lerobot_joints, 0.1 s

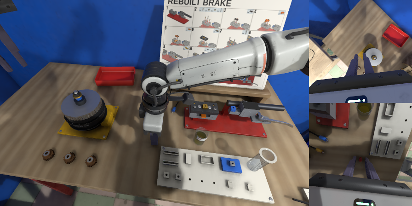R joints 99 11 -111 97 -83 69 1, 407 -3 17, 0 0 -100, -99 14 0, 34. L joints 123 58 -95 103 -83 108 -92, 456 342 286, 19 18 -97, 71 -71 1, 20. Torso joints 334. Base. Head 0 48. Camera 149 0 482, 67 0 -74, 0 -100 0
{"right_j1.pos": 98.8, "right_j2.pos": 10.7, "right_j3.pos": -111.4, "right_j4.pos": 97.0, "right_j5.pos": -83.4, "right_j6.pos": 69.5, "right_j7.pos": 1.5, "right_grip.pos": 27, "left_j1.pos": 122.7, "left_j2.pos": 57.9, "left_j3.pos": -94.9, "left_j4.pos": 102.8, "left_j5.pos": -83.3, "left_j6.pos": 107.8, "left_j7.pos": -92.0, "left_grip.pos": 15, "t1.pos": 334.2, "forward.pos": 0.0, "left.pos": 0.0, "turn_left.pos": 0.0, "pan.pos": 0.0, "tilt.pos": 47.9}

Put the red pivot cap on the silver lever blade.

{"right_j1.pos": 98.8, "right_j2.pos": 10.7, "right_j3.pos": -111.4, "right_j4.pos": 97.0, "right_j5.pos": -83.4, "right_j6.pos": 69.5, "right_j7.pos": 1.5, "right_grip.pos": 0, "left_j1.pos": 122.7, "left_j2.pos": 57.9, "left_j3.pos": -94.9, "left_j4.pos": 102.8, "left_j5.pos": -83.3, "left_j6.pos": 107.8, "left_j7.pos": -92.0, "left_grip.pos": 15, "t1.pos": 334.2, "forward.pos": 0.0, "left.pos": 0.0, "turn_left.pos": 0.0, "pan.pos": -0.1, "tilt.pos": 47.9}
